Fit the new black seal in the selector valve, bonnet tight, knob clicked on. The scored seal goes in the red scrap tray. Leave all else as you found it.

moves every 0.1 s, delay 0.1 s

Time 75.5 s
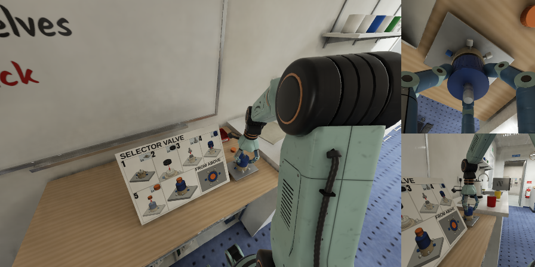C539 R555632360500600500592500539046t500469646i527515646m473516646e541520289

R501499501499555500500
R501499500500555500500
R501499500500554499500
R501499500500555499500
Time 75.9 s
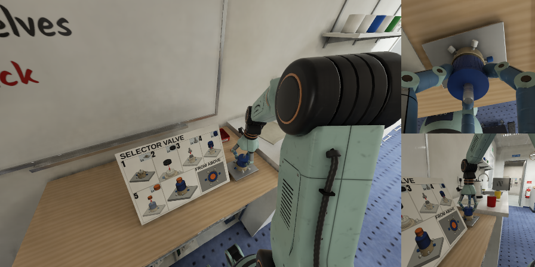C539 R555632360500600500591500458046t500469646i527515646m473515646e541520290

R501499500500556500500
R501499500500554500500
R500499500500544500500
R500499500500533500500t500522491i472485486m526484486
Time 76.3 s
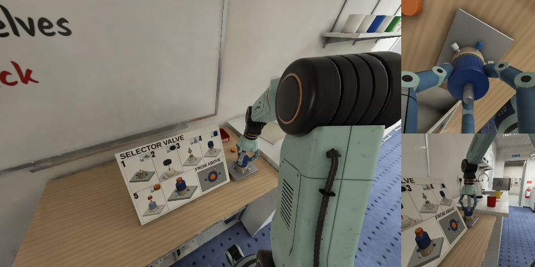C539 R555632360500600500530500405046t500469646i527516646m473515646e541520290

R501499500500518500500t500508498i490495497m509494497
R500498500500505500500t500499500i501500500m499500500
R500498500500489500500t500497500i503501500m498501500
R500499500500475500500t500495500i504502500m496502500
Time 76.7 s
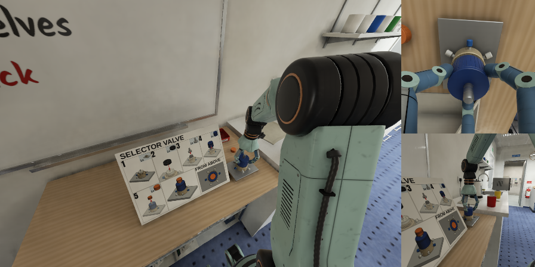C539 R555632360500600500499500400049t500468647i528517647m471516646e541520289

R500499500500461500500t500492500i507503500m494504500
R500500500500450500500t500493500i506503500m494505500
R500500500500445500500t500496500i504502500m497503500
R500500499500444501500m499501500
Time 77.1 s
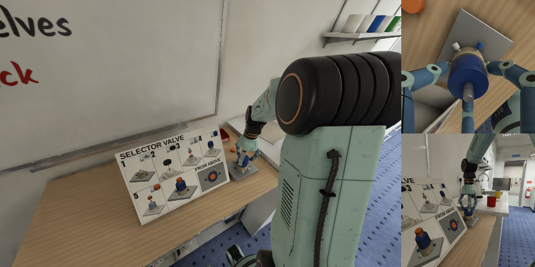C539 R555632360500600500552500415063t500461647i534519647m466519647e541520289

R500500499500445501500
R500500500500445500500
R500500500500444500500
R500500500500444501500
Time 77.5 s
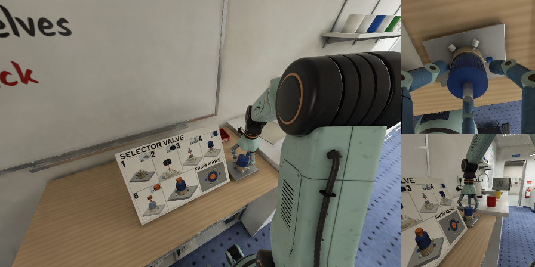C539 R555632360501600500598500483065t500459646i535520647m465521647e541520289

R500500500500444501500
R500500500500444500500
R500500500500444500500
R500500501500444501500
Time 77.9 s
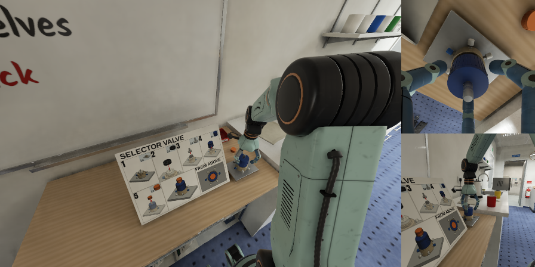C539 R555632360501600500578499563065t500459646i535520647m465521647e541520289

R500500501500444501500
R500500500500445500500
R500500499500444500500
R500500500500444500500
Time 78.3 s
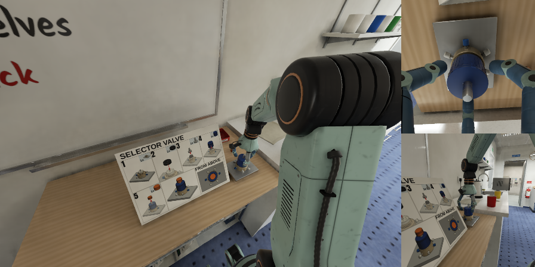C539 R555632360500600500504500600065t500459646i535520647m465521647e541520289

R500500500500444500500
R500500500500445500500
R500500500500445501500
R500500500500444501500
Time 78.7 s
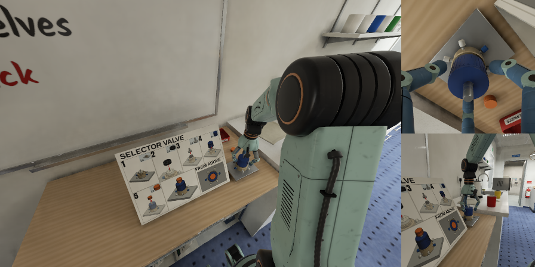C539 R555632360500600500428500569065t500459646i535520647m465521647e541520289

R500500500500443500500
R500500500500444500500
R500500500500444500500
R500500500500445500500t500505500i496498500m504497500
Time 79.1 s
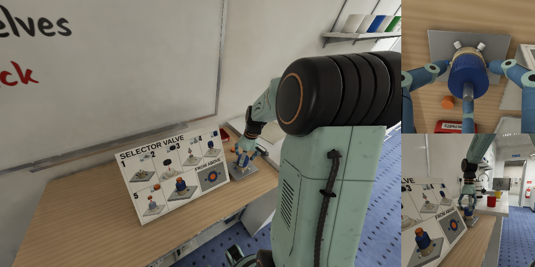C539 R555632360500600500401500490065t500459646i535520647m465521647e541520289

R500500500500445500500
R500500500500447501500t500505500i496498500m504498500
R500501500500460501500t500505500i496498500m504498500
R500502500500474500500t500505500i496497500m504498500
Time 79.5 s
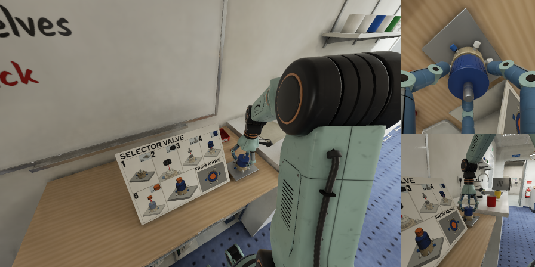C539 R555632360500600500440500420057t500464646i532519647m468518647e541520290

R500501500500488500500t500505500i496497500m504498500
R500500500500497500500t500499500i496497500m501499500
Rt500510497i487493496m513493496
Rt500521492i474485488m526485488
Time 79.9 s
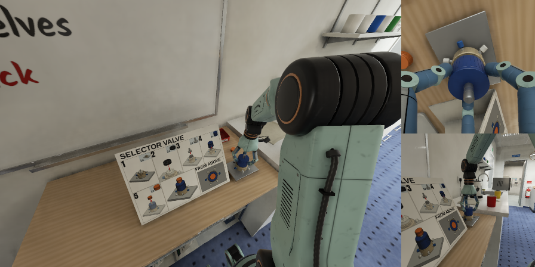C539 R555632360500600500461500408051t500467647i529517647m470517647e541520290

R500500500500502500500t500530486i465480479m536480479
R500500500500512500500
R500500500500524500500
R500499500500538500500m533480480
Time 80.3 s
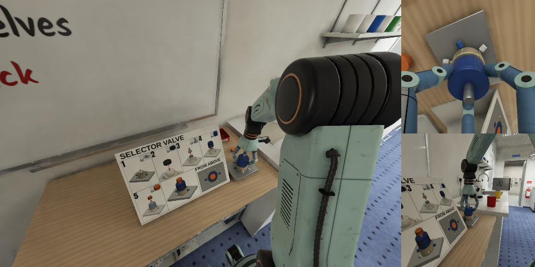C539 R555632360500600500454500411047t500470646i528516646m473516646e541520290

R500499500500549499500
R500499500500554499500
R500499500500555499500
R500499500500554499500
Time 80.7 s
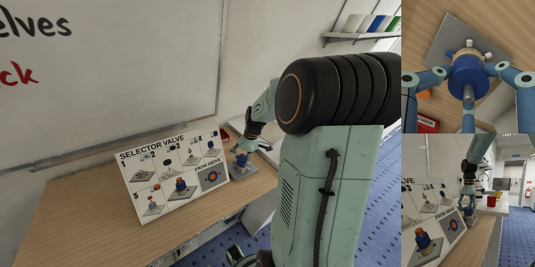C539 R555632360500600500408500461046t500470646i528515646m473516646e541520290

R500499500500555499500
R500499500500555500500
R500499500500555500500
R500499500500555499500
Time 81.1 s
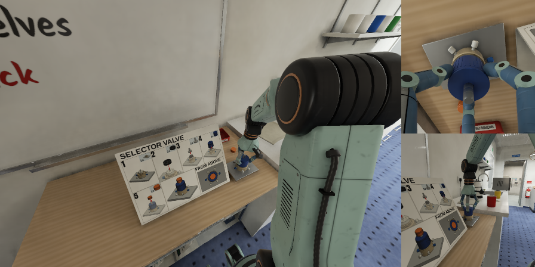C539 R555632360500600500409500542046t500470646i528515646m473516646e541520290

R500499501500555499500
R500499501500555499500i465482479m532479480
R500499501500556499500
R500499501500555499500
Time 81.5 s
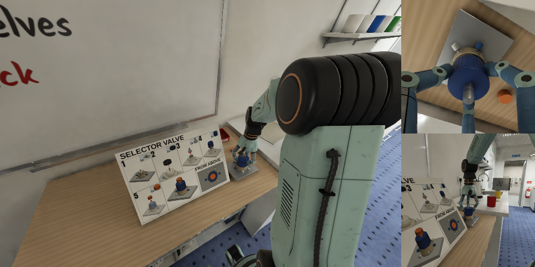C539 R555632360500600500471500596046t500469646i528515646m473516646e541520290

R500499501500554499500
R500499501500554500500
R501499501500555500500
R501499500499555500500
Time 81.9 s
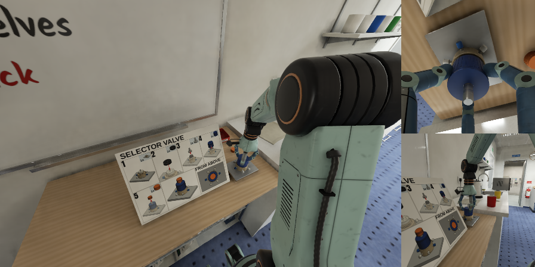C539 R555633360500600500551500586046t500469646i527515646m473516646e541520290

R501499500499554499500
R501499500500555499500
R501499500500554499500
R501499500500555500500
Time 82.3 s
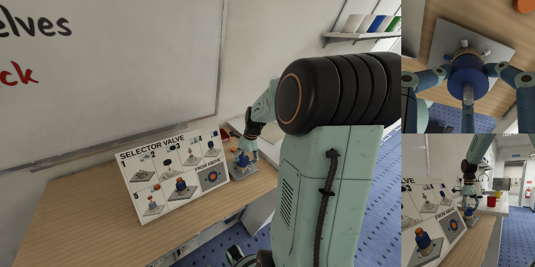C539 R555633360500600500598500519046t500469646i527515646m473515646e541520290

R501499500500555500500
R501499500500555500500
R501499500499556500500
R501499500499555499500
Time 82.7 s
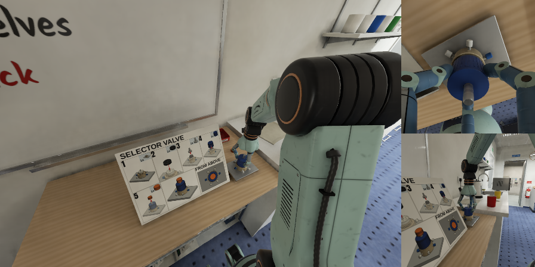C539 R555633360500600501580500440046t500469646i527515646m472515646e542520290

R500499500500552499500
R500499500500544500500
R500499500500532500500t500521492i473486487m526484487
R500498500500518500500t500507498i490495497m509494497
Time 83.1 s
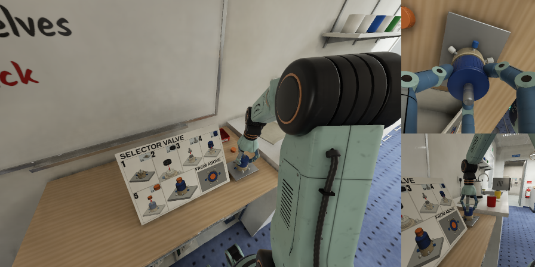C539 R555633360500600500515500401046t500469646i527515646m472516646e541520290

R500498500500504500500t500499500i501500500m499500500
R500498500500489500500t500497500i502501500m497501500
R500498500500474500500t500495500i504502500m496502500
R500499500500459500500t500492500i506504500m494504500
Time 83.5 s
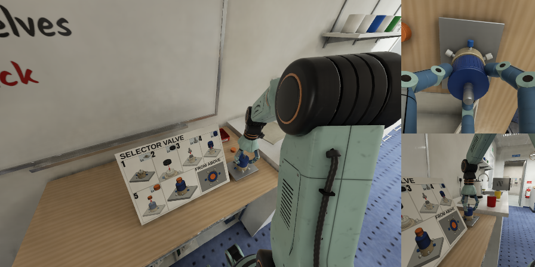C539 R555632360500600500506500400051t500467646i529517646m470516646e541520290

R500500500500449500500m495504500
R500500500500444501500t500496500i504502500m497502500
R500500500500443501500
R500501500500442500500
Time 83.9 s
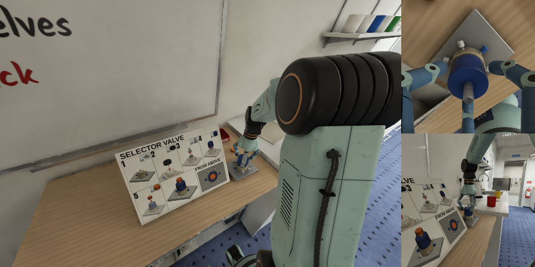C539 R555632360500600500571500430065t500460646i534520646m465520646e541520290

R500501499500443500500t500504500i496498500m504498500
R500500500500443501500
R500500500500446501500t500504500i496498500m504498500
R500500500500459500500t500504500i496498500m504498500
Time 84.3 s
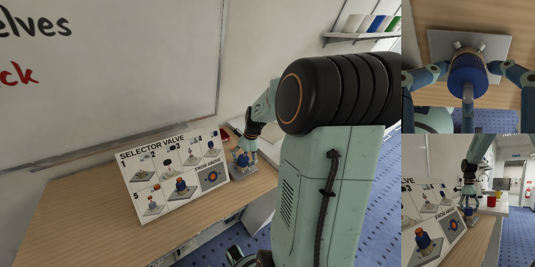C539 R555632360500600500599500510060t500462646i533519646m467519646e541520290

R500501500500473500500t500504500i496498500m504498500
R500501500500487500500t500504500i496498500m504498500
Rt500504500i496498500m504498500
Rt500501500i499499500m501500500
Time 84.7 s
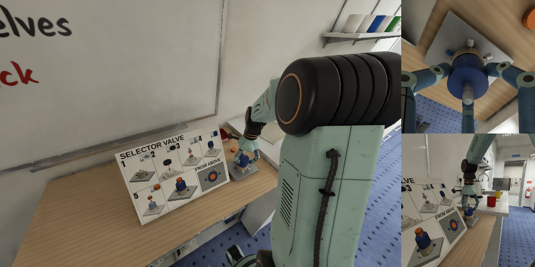C539 R555632360500600500585500552051t500466646i529517647m471517646e541520290

Rt500511497i486491495m514492495
R500500500500501500500t500522491i473484486m527485486
R500501500500506500500t500529487i465479479m535480479
R500501500500513500500i466480479
R500500500500521500500
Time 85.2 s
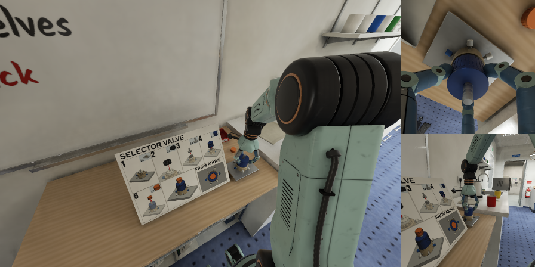C539 R555633360500600500587500549046t500469646i527515646m473516646e541520290

R500500500500527500500t500527488i466481480m532480481
R500500500500526500500
R500500500500523500500
R500500500500522500500
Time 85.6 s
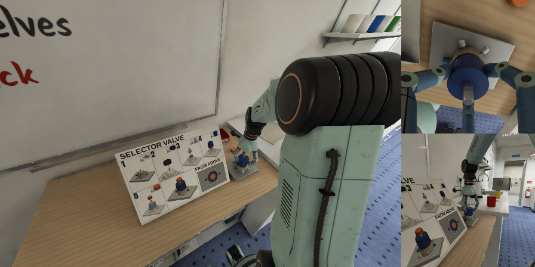C539 R555633360500600500599500515046t500469646i527515646m474516646e541520290

R500500500499521499500
R500500500499521499500
R500500501500521500500
R500500500500520500500
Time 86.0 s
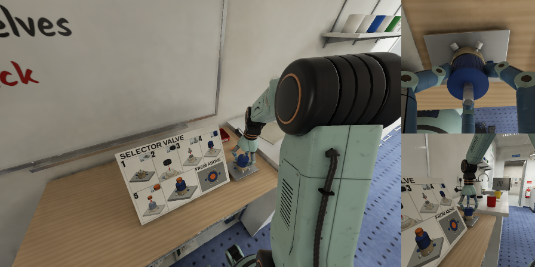C539 R555633360500600500598499482046t500469646i527515646m474516646e541520290

R500500500500521500500
R500500500500521500500
R500500500500521500500
R500500500500521499500
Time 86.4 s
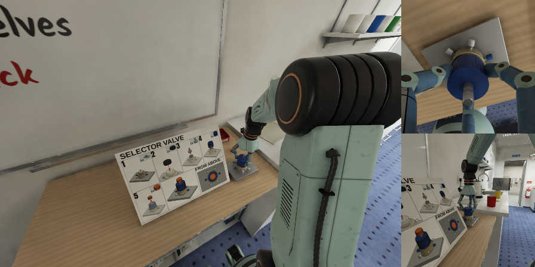C539 R555633360500600500588500452046t500469646i527515646m473516646e541520290

R500500501500521499500
R500500501500521500500
R501500501500521500500i465482480m531478481
R501500501500521500500
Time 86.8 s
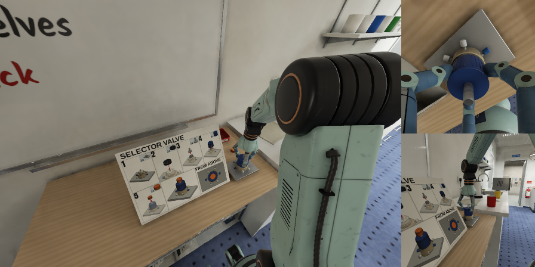C539 R555633360500600500568500427046t500469645i528515646m474517646e541520290

R500500501500521500500
R501500500500516500500i464484480
R501500501500510500500
R500500501499508500500
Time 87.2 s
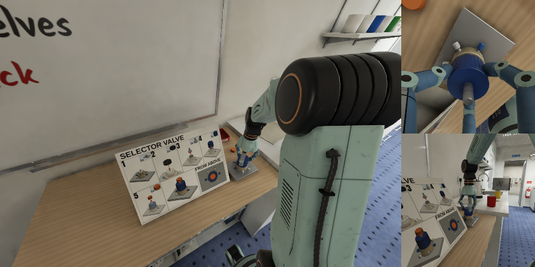C539 R555633360500600500545500411046t500469645i528513646m475517646e541520290

R500500500500499500500i463486479m529475480
Ri462487479m528473480
hold
hold
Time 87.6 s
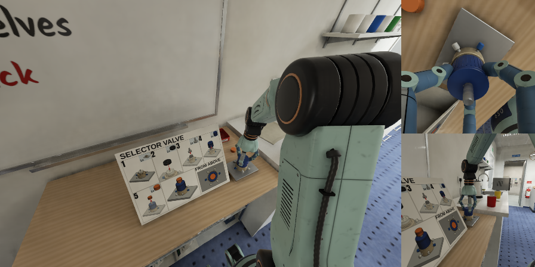C539 R555633360500600501544501410046t500469645i528513646m475518645e541520290

Ri463487479
Rt500521491i470487485m526480485
Rt500508497i487496496m510491496
R500499500t500499500i501500500m499500500
R500496500t500497500i502502500m498501500
R500491500t500496500i504503500m496502500
R500479500t500491500i508506500m491504500
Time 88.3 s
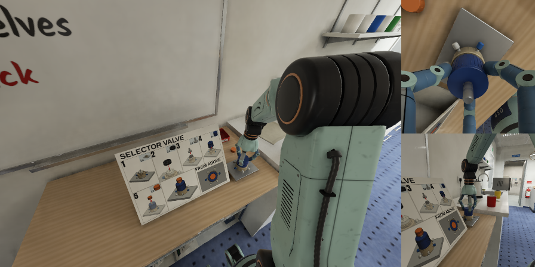C539 R555632360500600500543500410051t500466646i530515646m472519646e541520289

R500469501t500492501i507506501m491503501
R500464503t500495501i504504501m494501501
R499465509t500504501i495499501m503496501
R498482524t500505500i495498500m504497500
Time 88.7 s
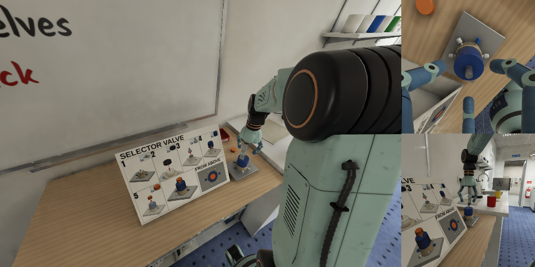C539 R555618361500600501543501410068t500458646i537520647m464521647e541518284

R496502541t500505500i495498500m504497500
R495522552
R494536553t500507498i491495497m509495497
R495545546500500500500t500503500i497498500m503498500
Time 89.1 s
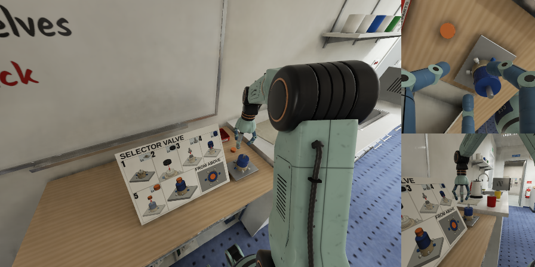C539 R553621379500600500543500410056t500464647i531518647m468518647e542524296

R497548537t500507498i491495497m509495497
R498541523t500499501i502501501m498501501
R499529510m498501501
R499515502
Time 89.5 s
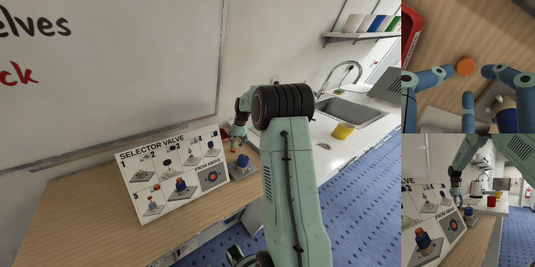C540 R552639392500600499543499410044t500469646i525515646m474515645e543538315

hold
hold
hold
R500505500
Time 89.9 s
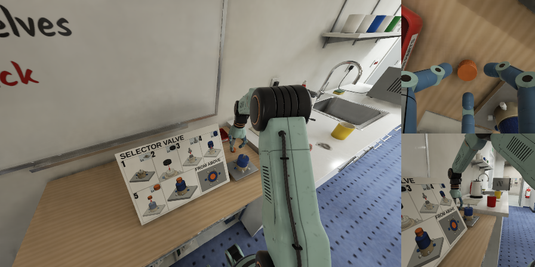C539 R552642393500600500543500410050t500467647i528516647m472516647e543539316

R499510499
R498513499
R499513499t500505500i496498500m504498500
R499510500
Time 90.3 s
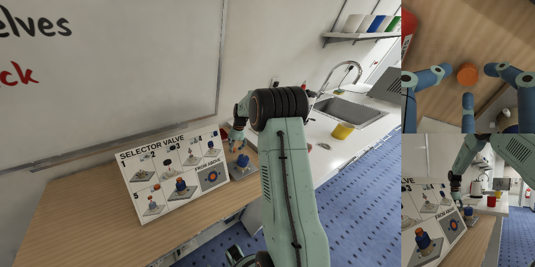C539 R552646393500600500543500410050t500467647i528516647m472516647e543540317

R499506500t500505500i496498500m504498500
R500503500t500505500i496497500m504497500
R500502500t500505500i496497500m504497500
Rt500505500i496497500m504497500
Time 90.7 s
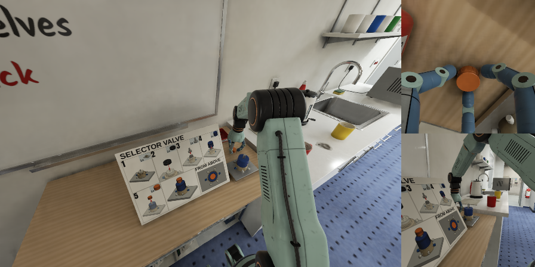C539 R551648393500600500543500410038t500474647i524514647m476513647e543541319

Rt500505500i496498500m505498500
Rt500505500i496498500m505498500
Rt500505500i495498500m505498500
Rt500501499i498499499m502499499
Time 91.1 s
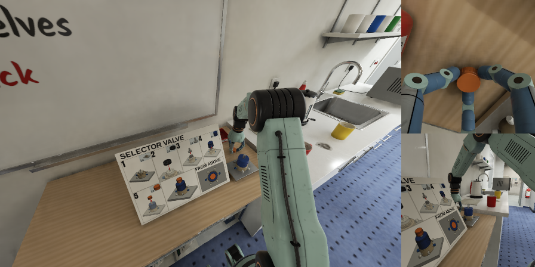C539 R551649393500600500543500410028t500479647i520512647m481511647e543541319

Rt500507496i490494495m509494495
R500500500t500513493i483490490m517490490
R500497500t500517492i478487487m521488487
R500492500
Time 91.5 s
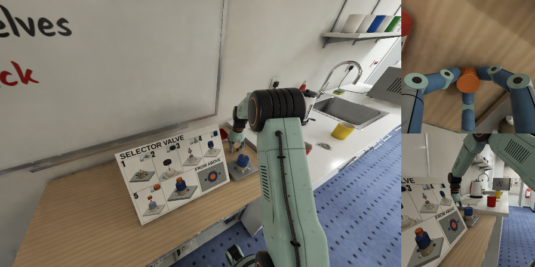C539 R551648393500600500543500410025t500480646i519511646m482510646e543541319

R500481500i480488489m520488489
R500469499
R501456492
R503447483
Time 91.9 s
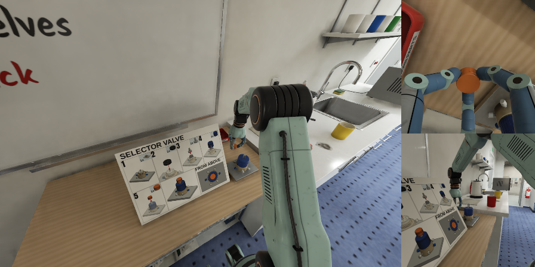C539 R551638392500600500543500410025t500480646i518511646m483510646e543538315

R505453467
R506463453
R506476446
R506489447
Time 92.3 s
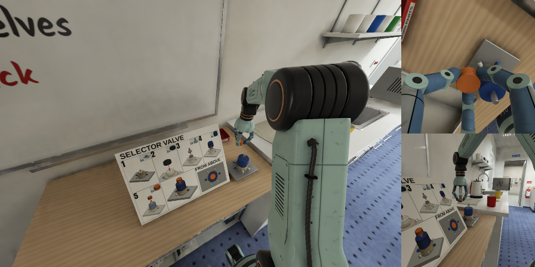C539 R553619376500600501543501410025t500480646i518511646m483510646e542525298

R505498459
R503503475
R502503488
hold
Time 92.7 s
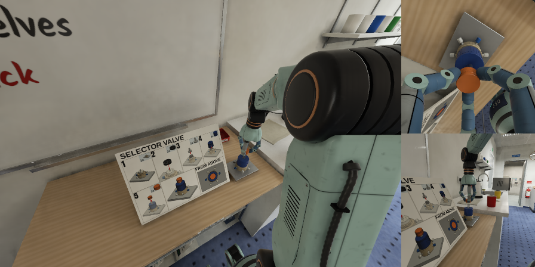C539 R555618360500600501543501410025t500480646i518511646m483510646e541518284

R500501500
hold
hold
hold
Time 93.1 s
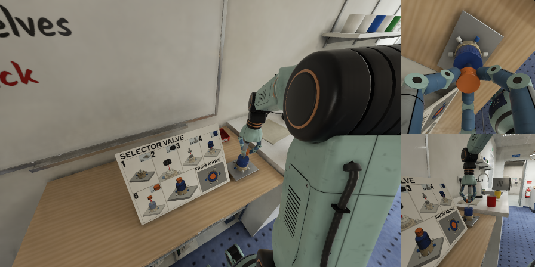C539 R555618360500600500543500410025t500480646i518511646m483510646e541518283

R500501500
R500503500
R500505500
R500505500
R500505500
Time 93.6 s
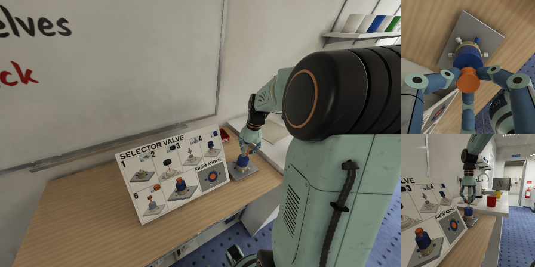C539 R555620360500600500543500410025t500480646i518511646m483510646e541518284

R500505500
R500505500
R500505500
R500506500i480487488m519488489
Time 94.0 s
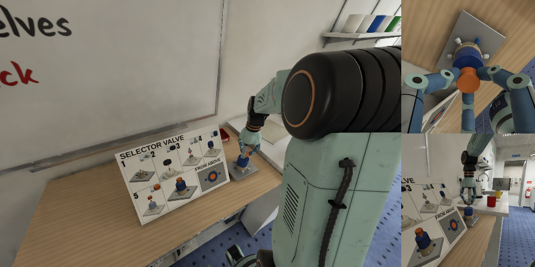C539 R555622360500600500543500410025t500480646i518511646m483510646e541518285

R500506500
R500505500
R501505500
R501505500
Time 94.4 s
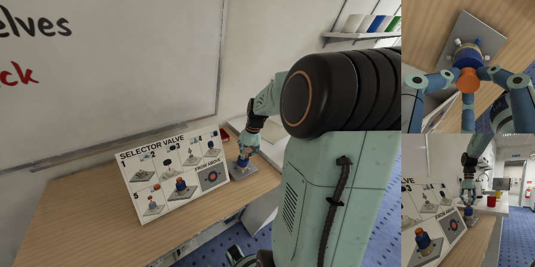C539 R555624360500600500543500410025t500480646i518510646m483510646e541519286

hold
R500504500i481487489
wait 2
R500501500
R500498500
R500498500
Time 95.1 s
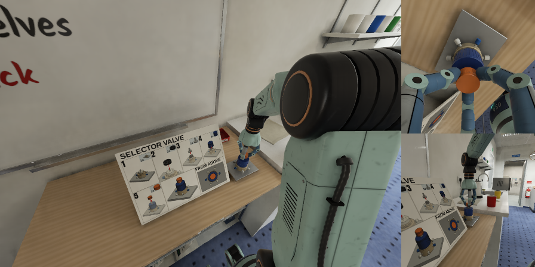C539 R555624360500600500543500410025t500480646i518510645m483510646e541519286

hold
hold
R500498501t500509496i490493495m510494495
R500497500t500499500i499500500m501500500
R500495500t500498500i502501500m498501500
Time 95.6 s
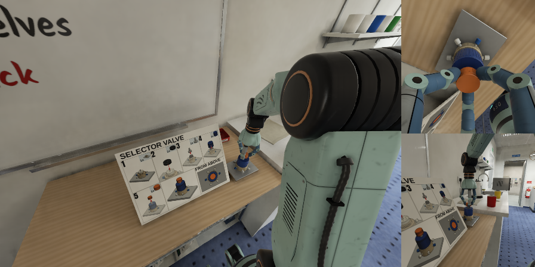C539 R555624360500600500543500410025t500480646i519510646m482510646e541519286

R501492500t500496500i503502500m497502500
R500485499t500491500i508504500m492504500
R500478496t500498500i502501500m498501500
R499468488t500488500i511506500m489506500
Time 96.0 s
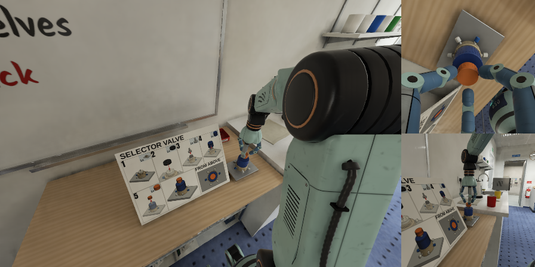C539 R555619360500600500543500410038t500473646i524513646m477513646e541518284

R498462479t500479500i519511500m481511500
R498465471t500476500i520512500m479512500
R498473467
R498486473
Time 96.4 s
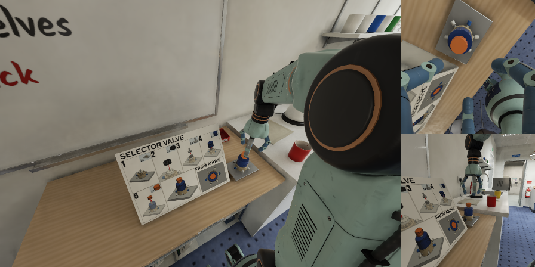C539 R554604349500600501543501410079t500451647i541523647m459523647e539514270

R498495483
R499500492
hold
hold
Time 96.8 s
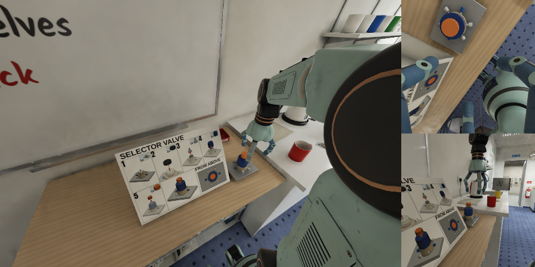C539 R553601342500600500543500410088t500448646i545526646m455526647e537512261

hold
hold
hold
hold
